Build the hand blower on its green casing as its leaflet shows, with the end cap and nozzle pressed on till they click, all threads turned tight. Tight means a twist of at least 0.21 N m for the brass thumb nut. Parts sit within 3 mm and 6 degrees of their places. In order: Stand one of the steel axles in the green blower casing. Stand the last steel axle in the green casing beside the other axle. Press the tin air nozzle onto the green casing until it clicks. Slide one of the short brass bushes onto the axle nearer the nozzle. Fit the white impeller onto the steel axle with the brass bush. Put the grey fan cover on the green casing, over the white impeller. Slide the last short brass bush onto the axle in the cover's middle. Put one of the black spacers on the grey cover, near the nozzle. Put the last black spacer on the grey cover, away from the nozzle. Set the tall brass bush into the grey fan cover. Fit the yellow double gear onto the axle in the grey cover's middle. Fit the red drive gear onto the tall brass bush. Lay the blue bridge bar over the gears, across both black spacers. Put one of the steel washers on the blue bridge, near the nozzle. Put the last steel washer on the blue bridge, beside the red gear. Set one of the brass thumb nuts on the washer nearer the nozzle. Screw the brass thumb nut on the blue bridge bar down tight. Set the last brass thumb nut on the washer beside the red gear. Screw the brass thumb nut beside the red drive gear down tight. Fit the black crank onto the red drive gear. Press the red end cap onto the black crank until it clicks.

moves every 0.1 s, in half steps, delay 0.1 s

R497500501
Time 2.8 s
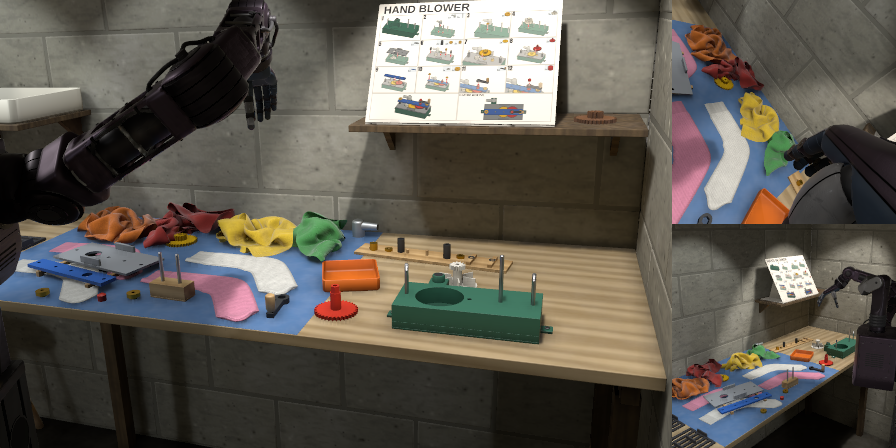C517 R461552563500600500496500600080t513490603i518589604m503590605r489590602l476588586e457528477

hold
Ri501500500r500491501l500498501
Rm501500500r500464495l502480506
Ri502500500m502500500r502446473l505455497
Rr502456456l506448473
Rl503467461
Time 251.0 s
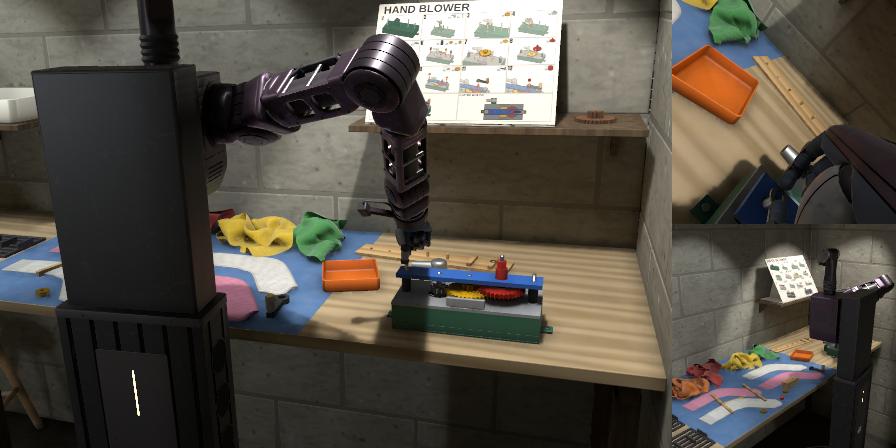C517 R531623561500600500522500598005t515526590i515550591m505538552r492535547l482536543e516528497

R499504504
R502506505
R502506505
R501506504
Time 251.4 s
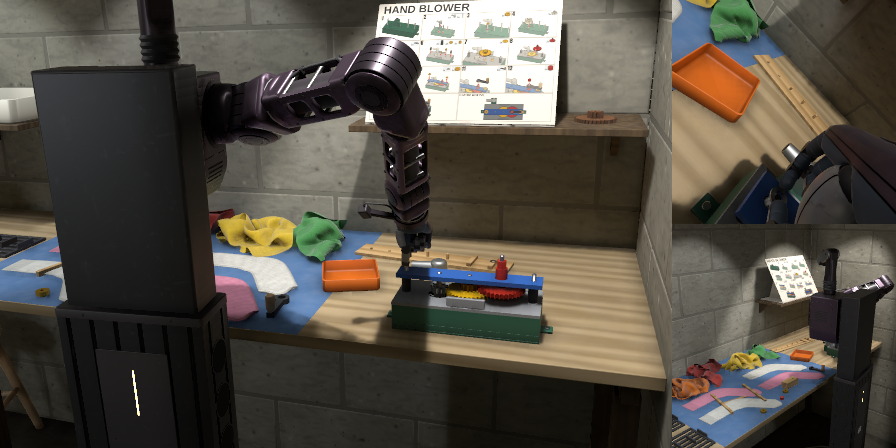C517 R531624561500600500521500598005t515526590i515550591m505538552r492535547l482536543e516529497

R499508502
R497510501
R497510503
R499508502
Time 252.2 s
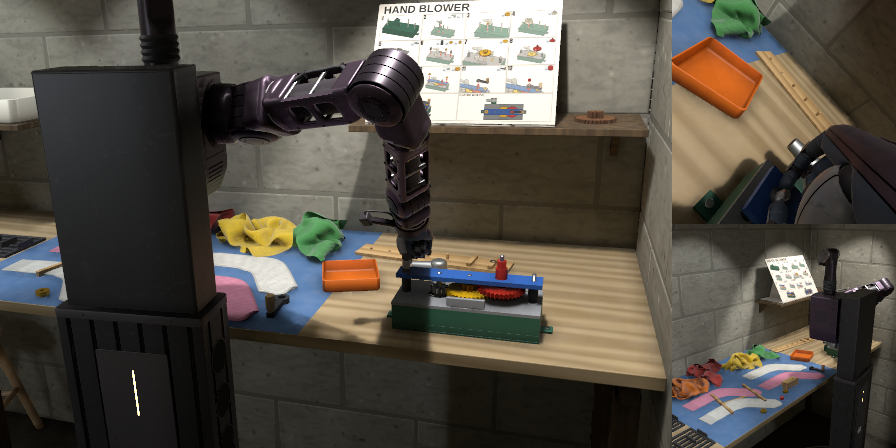C517 R531627561500600500521500598005t514526590i515550591m505538552r492536547l482536543e517533497

Rt500494500i500506500
Ri499507500m500499504r500499503l500499503
Ri499505500m500499505l501498504
Rt500499500m500500505r500499506l501497504
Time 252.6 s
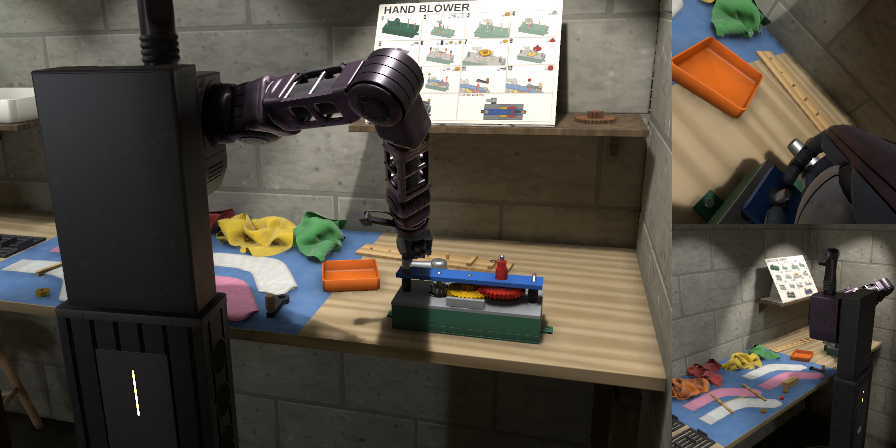C517 R531627561500600500521500598013t514521590i515556591m505537554r492534548l482535544e517533497

Rm500500505l500499504
Rm500500505
Rr500500502l500500502
Rr499500502l500500502
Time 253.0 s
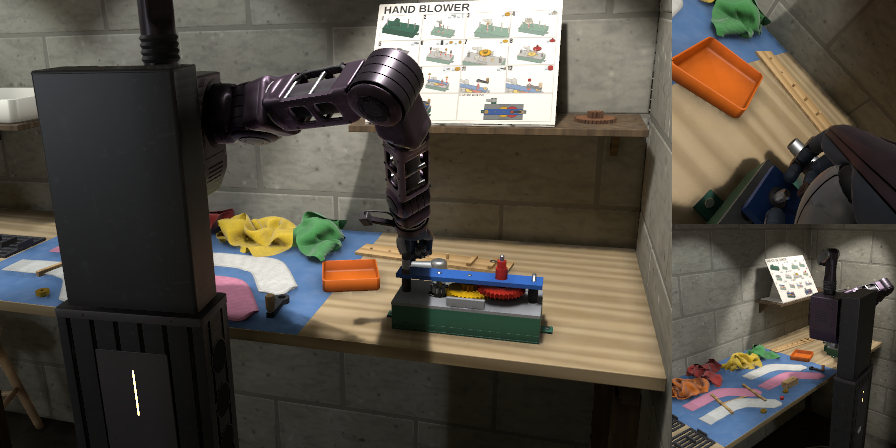C517 R531627561500600500521500598014t514520590i514558591m505536561r492534553l482533548e517533497

Rm500500501
R499496502i500501500
R499482504r500500501
R502468507500502500500
R516464521500506500500
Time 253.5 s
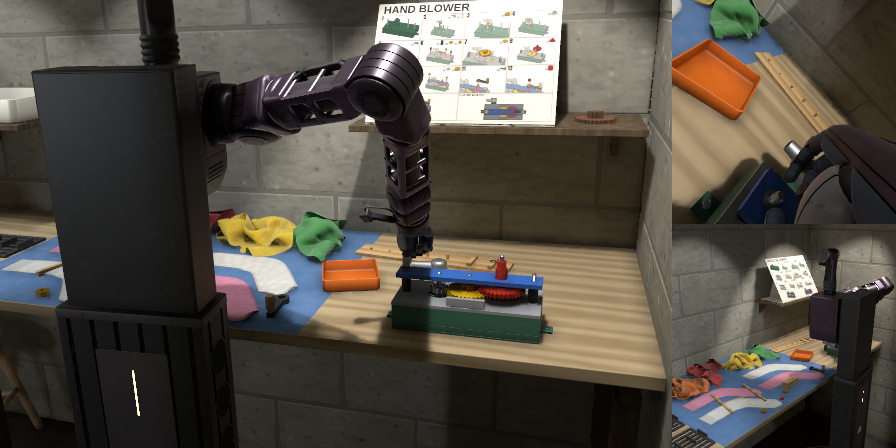C517 R531625561500600500522500598014t514520590i514559591m505536562r491534555l482533550e517531497

R534468540500508500500
R553476559500510500500
R565484572500512500500
R572492579500512500500
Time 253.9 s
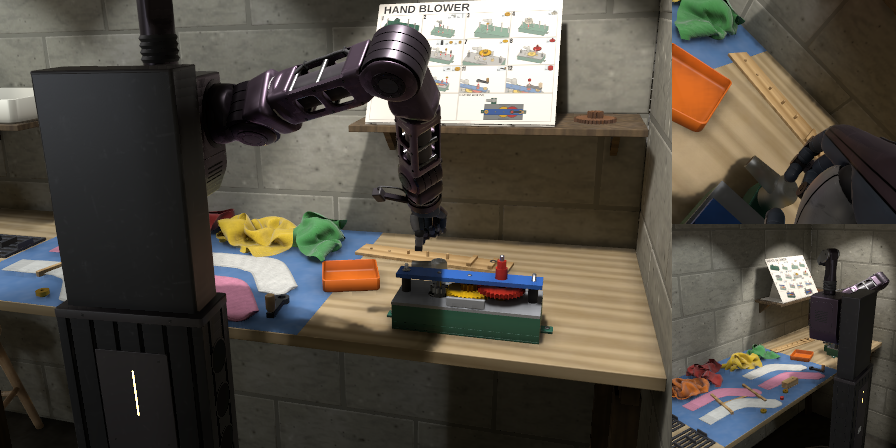C517 R540619571500600500528501596015t514520590i514559591m505536562r491534556l482533550e521525505

R573502581501512498500
R570512583501512498500
R567520579501512498500
R563526574501510498500e536544566
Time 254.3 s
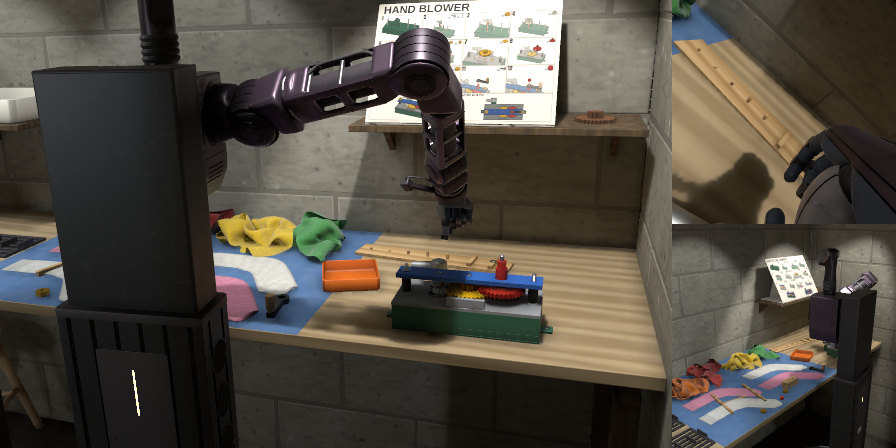C517 R556620588499600499536501593015t514520590i514559591m505536562r491534556l482533550e532527521

R560530568501510498500
R557536565501508498500
R555540566501506496500
R557546567499506496500
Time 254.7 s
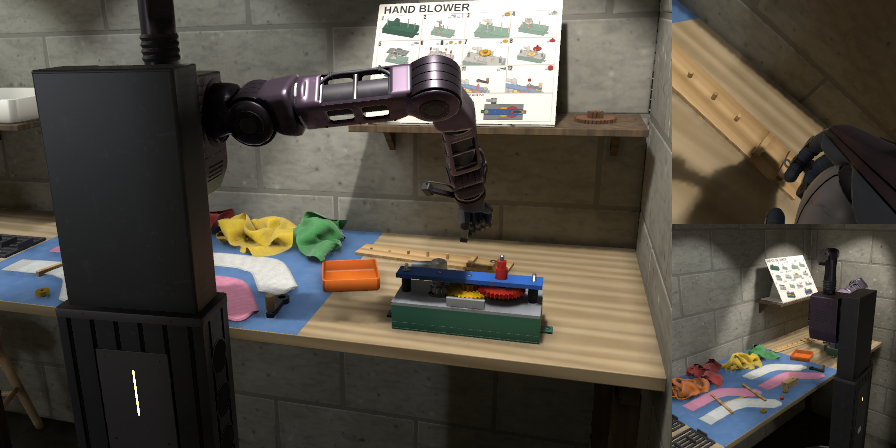C517 R569628603499600500542501591015t514520590i514559591m505536562r491534556l482533550e539538535

R559550568
R554546564501502498500
R550542561501502498500
R541532551
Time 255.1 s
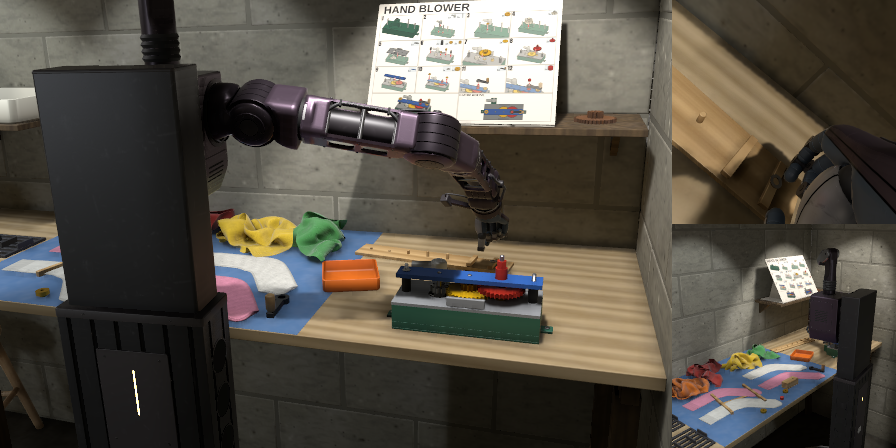C517 R581638617499600500545501589015t514520590i514559591m505536562r491534556l482533550e540561544

R529520538501502498500
R515510523
hold
hold
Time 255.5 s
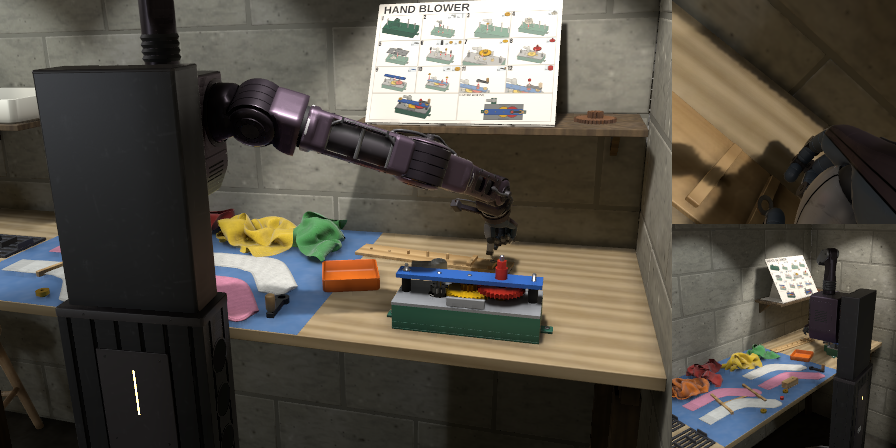C517 R587642624499600500546501589015t514520590i514559591m505536562r491534556l482533550e537573556

R498496499499500497500
R498498499
hold
hold
hold
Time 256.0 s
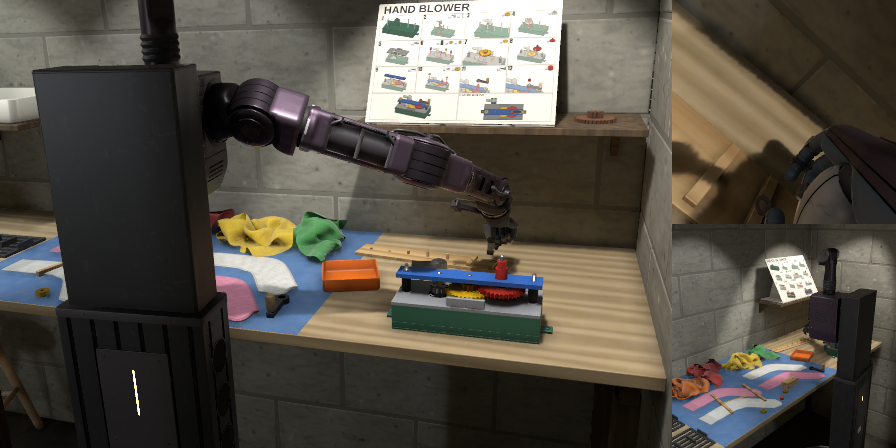C517 R587642624500600499546501589015t514520590i514559591m505536562r491534556l482533550e537573556

R496498499
R494496498
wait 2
R498498499
hold
R498508499
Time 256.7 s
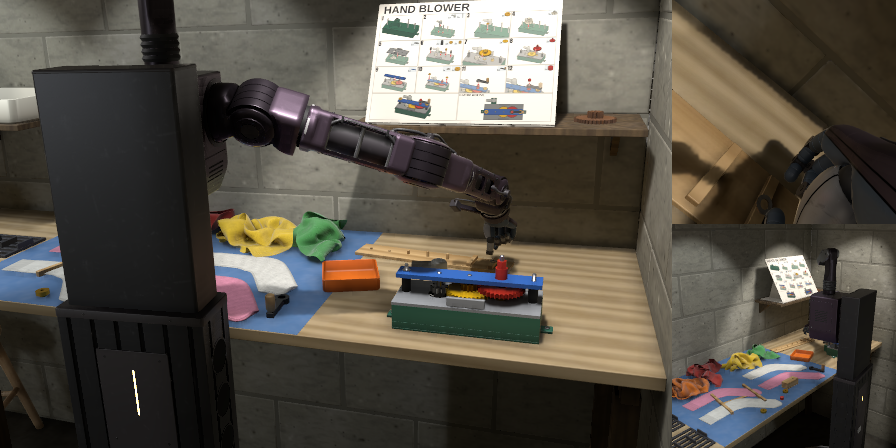C517 R587642623500600499546501589015t514520590i514559591m505536562r491534556l482533550e537573556

R500526500
R500532500
R498526499
R496516499
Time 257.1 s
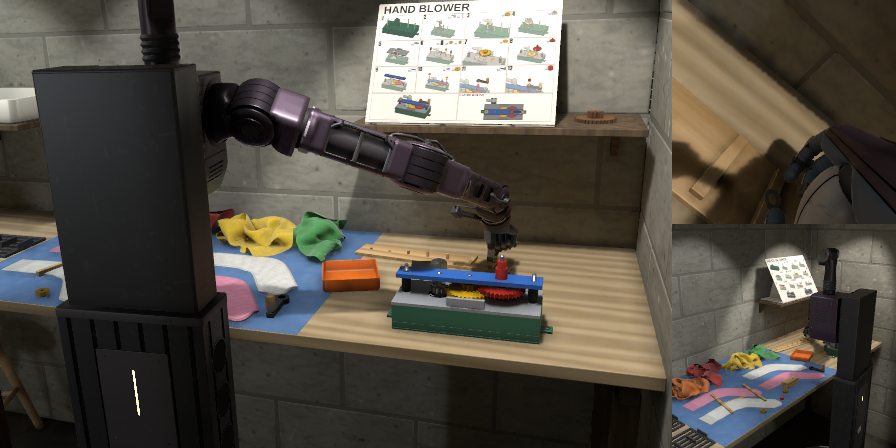C517 R587647623500600499546501589015t514520590i514559591m505536562r491534556l482533550e535576558

R496506499
R496504499500500500500
hold
Rt500505500i500496501
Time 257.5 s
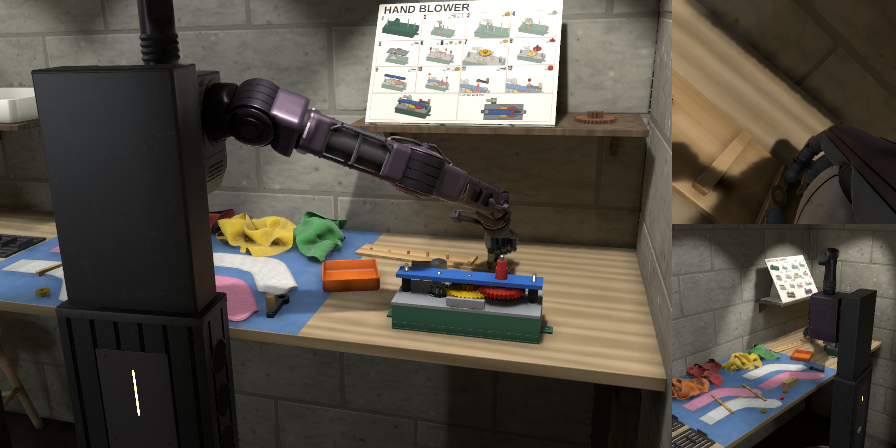C517 R587648623500600500546500589014t514520590i514559591m505536562r491534556l482533550e535578559

hold
Ri500496501
Ri500496501
Ri500496501
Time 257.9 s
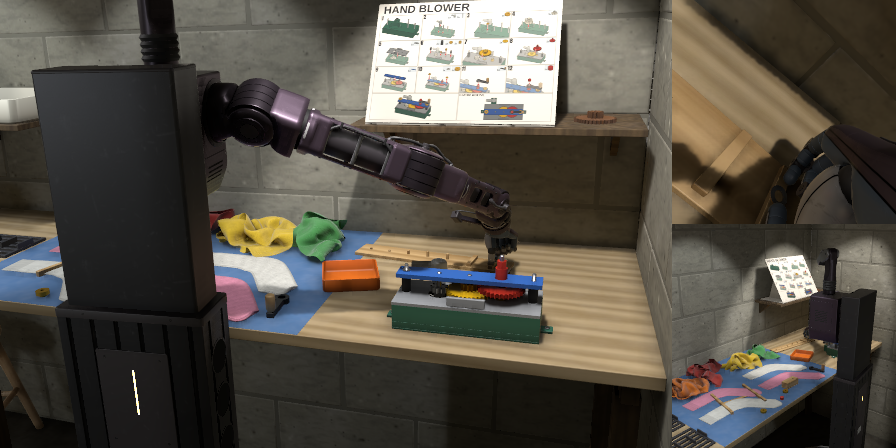C517 R587648623500600500546500589009t514525590i515555591m505536562r491534556l482533550e535578559

Rt500497501i501496501
Rt500496500i501496501
Ri501496501
Ri500496501
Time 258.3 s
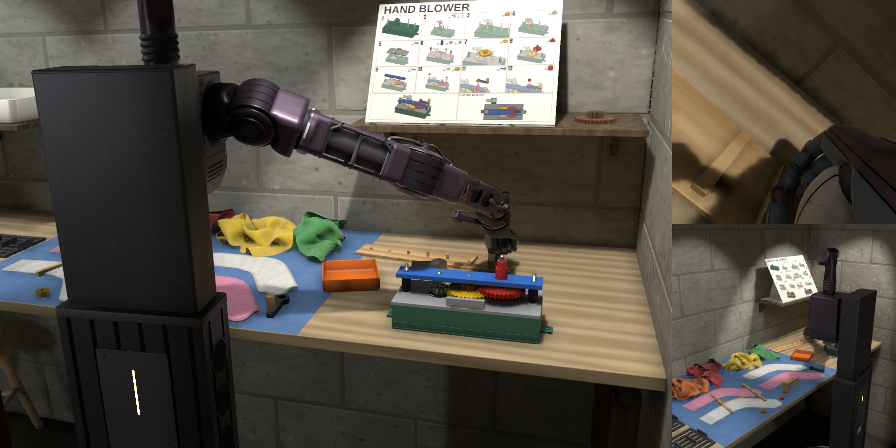C517 R587648623500600500546500589006t514525590i515551591m505536562r491534556l482533550e535578559

Ri500496501
Ri500496501
Ri500496500
Ri500496500
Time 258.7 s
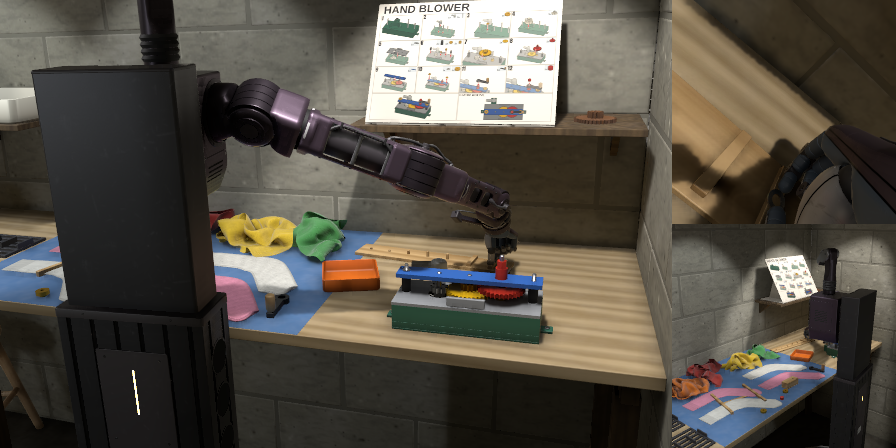C517 R587648624500600500546500589007t514522590i516546591m505536562r491534556l482533550e535578559

Rt500502500i500499500
Rt500506499i500497499m500500498r500500498l501500498
Rt500506498i500497498m500500497
Ri501496498r500500497
Rt500503498i501495497m500500497l501500498
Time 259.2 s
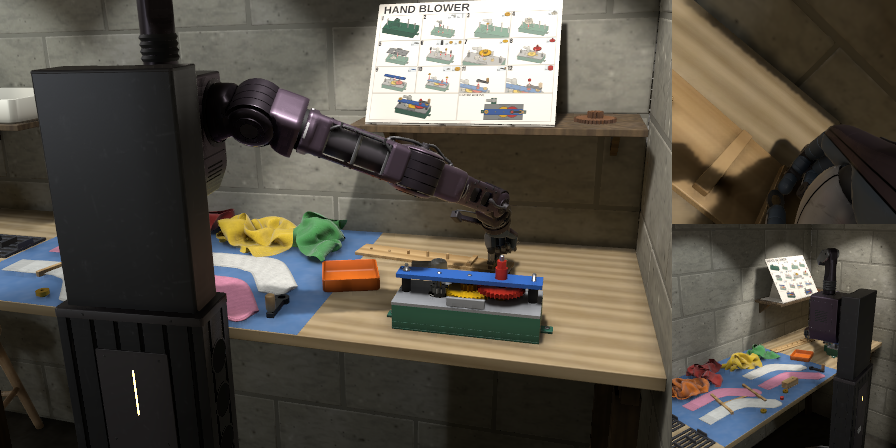C517 R587648623500600500546500589005t514523591i515547592m506537561r491534554l482533549e535578559

Rm500500497r500500498
hold
Rm500500497r500500498l500500498
hold
hold
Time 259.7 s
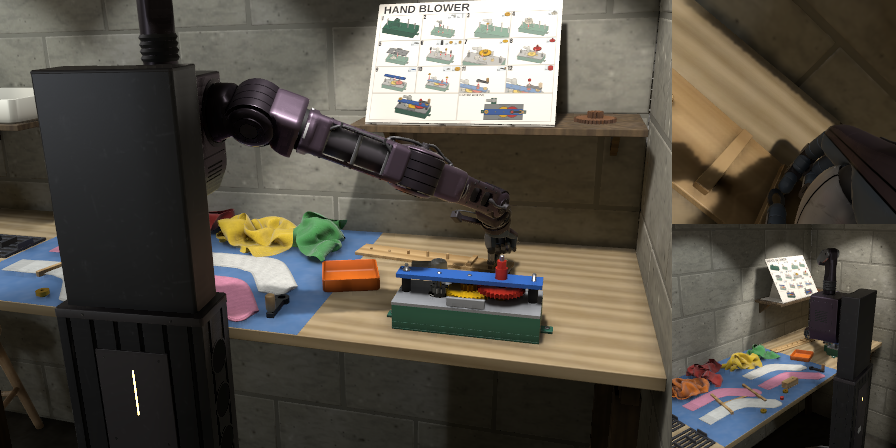C517 R587648623500600500546500589005t514524591i515547592m506537556r492533551l482533546e535578559

R497494501m500500498r500500498l500500498
R498484499
R498472495500502500500t500502498m500501498r500501498
R496462488501504498500t500500499i501496499m500501500l500501499
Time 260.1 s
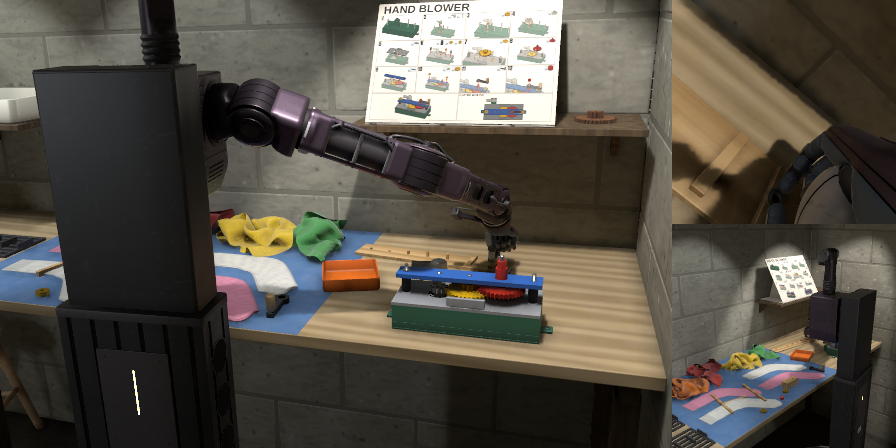C517 R587646623500600500546500589005t514524591i515547592m506537554r492533549l482533544e535577558

R499458468501510498500m500500502r500502500l500501500
R502456448500518500500i501496498r500501501l500501501
R505458434499524502500t500502498
R505462427499526502500i501496497
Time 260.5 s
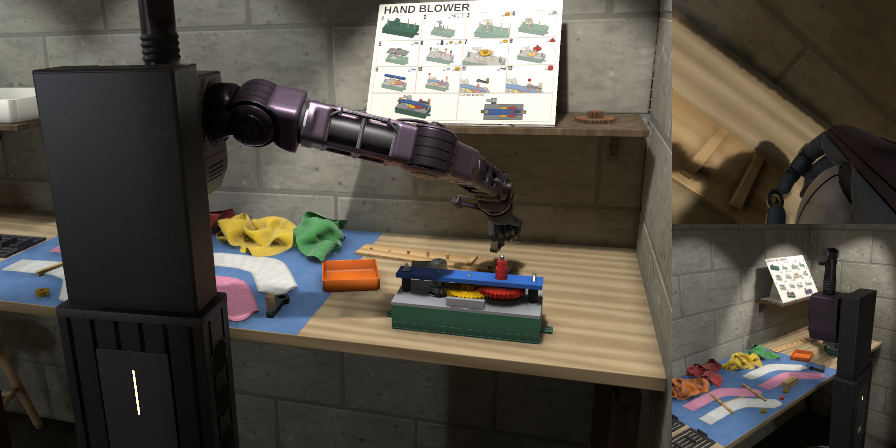C517 R588637615501600500555500583006t515523591i516546592m506537555r492535549l482534544e539567548

R504466423500526500500t500503498i501495497m500500499r500501499
R504468423502526501500l500500499
R504468423501526503500m500501498r500501498
R505470421499526502500l500500498e494434476
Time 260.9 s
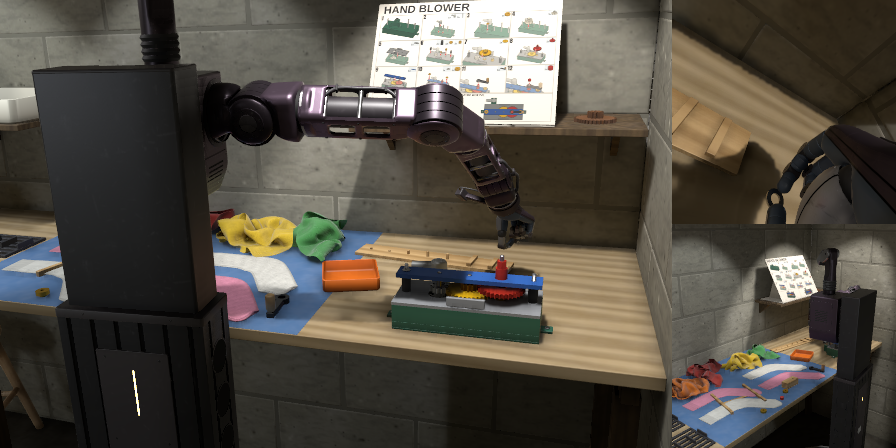C517 R590631600501600500568499573006t515523591i516547592m506537555r492536549l482535545e540549539

R503472420500524500500
R501472420500524500500
R499476419499524502500
R497478418500522500500
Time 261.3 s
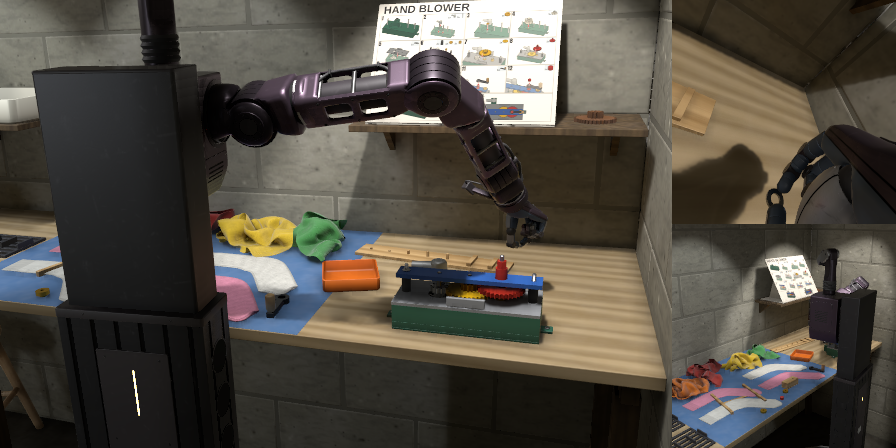C517 R591624580500600500582500557006t515524591i516547592m506538553r492536547l482535543e538535533

R496480418500522500500
R491482418500520500500
R489488418497518501500
R487494417497518501500
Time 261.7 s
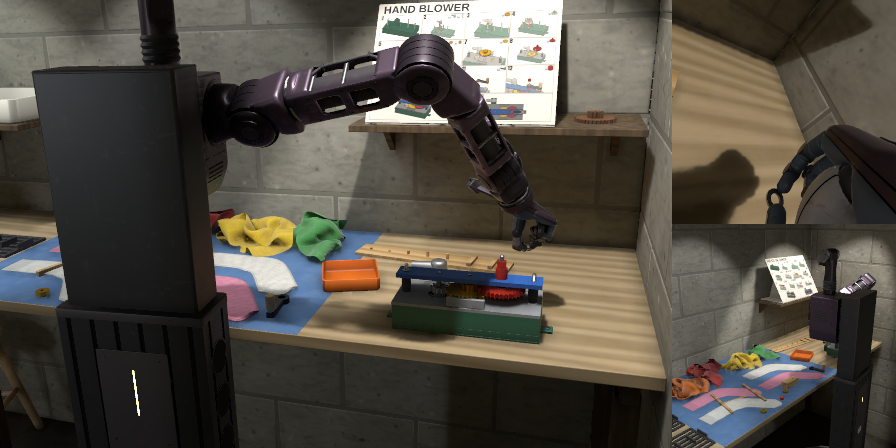C517 R591620564500600501589499545006t515524591i516547592m506538553r492536547l482535543e534529523

R485502422500516500500
R486510431500514500500
R492512446498512499500
R496512464498508499500
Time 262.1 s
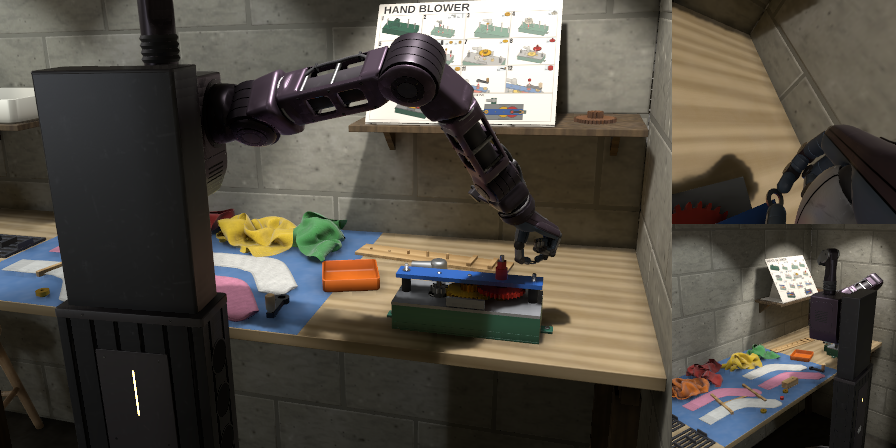C517 R588621545500600501594500533006t515524591i516547592m506538553r492536547l482535543e528528513

R495508483500504500500
R498502495499502502500
hold
R499498504
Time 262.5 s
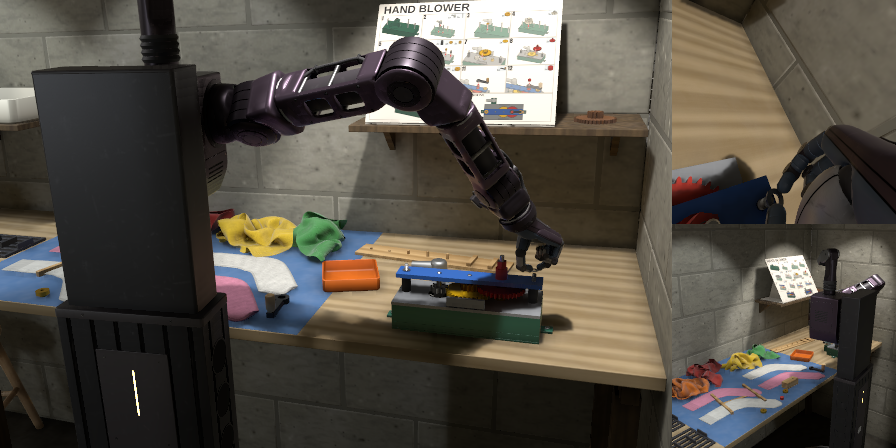C517 R588623541500600500595500530006t515524591i516547592m506538553r492536547l482535543e527529510

hold
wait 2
R499500504
hold
R499500504
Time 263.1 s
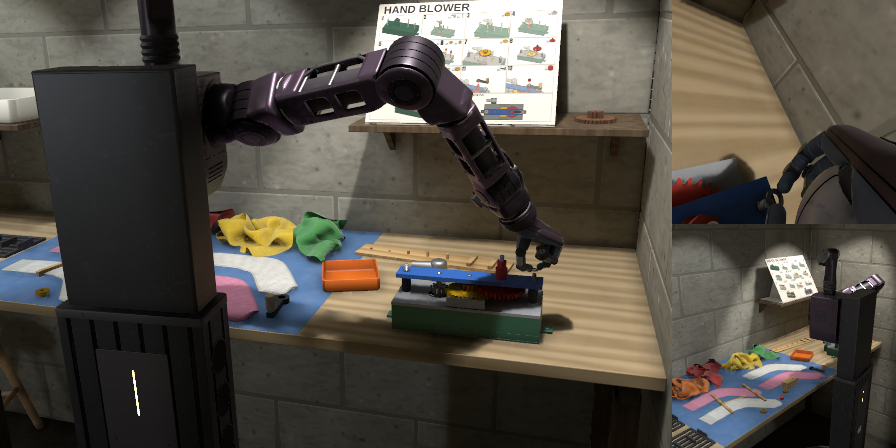C517 R588623542500600500595500530006t515524591i516547592m506538553r492536547l482535543e527529511

hold
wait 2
R495498502
R493500502501500498500
R496502501
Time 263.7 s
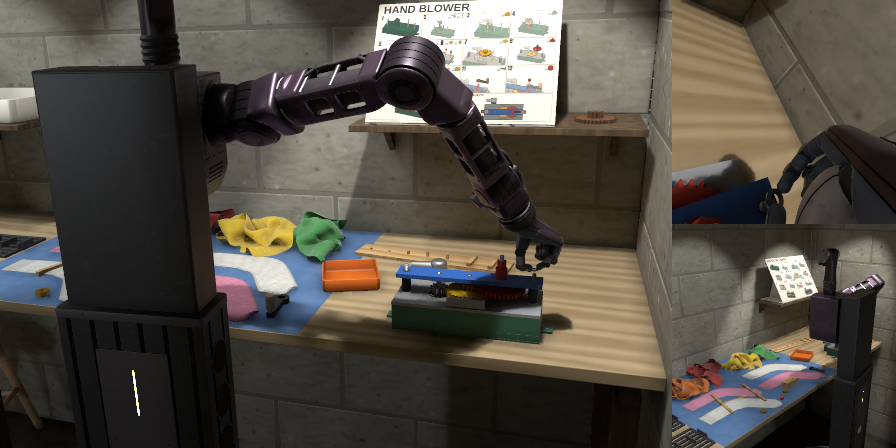C517 R588623542500600500595500530006t515524591i516547592m506538553r492536547l482535543e527529511

R502504501
R504506499
R502506501
R499506502
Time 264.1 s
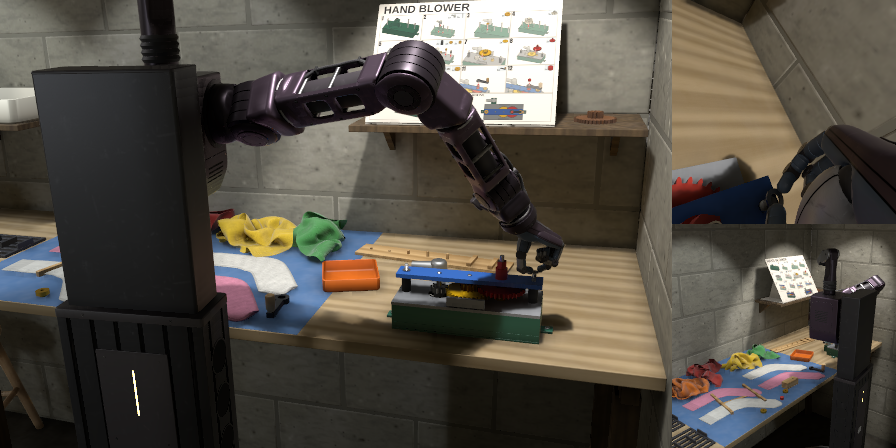C517 R588624542500600500595500530006t515524591i516547592m506538553r492536547l482535543e527531510

R499506502
R499508502
R499510502
R499508502
